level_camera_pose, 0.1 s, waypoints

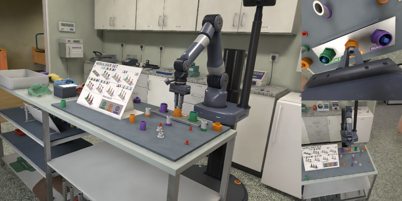R 173 336 1238, 0 100 0, -71 0 71, 19. Base. Camera 421, 1 25 97, 100 -6 0
R543584560500600500429500571019 B500500500

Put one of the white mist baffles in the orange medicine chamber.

R543584559500600500429500570029
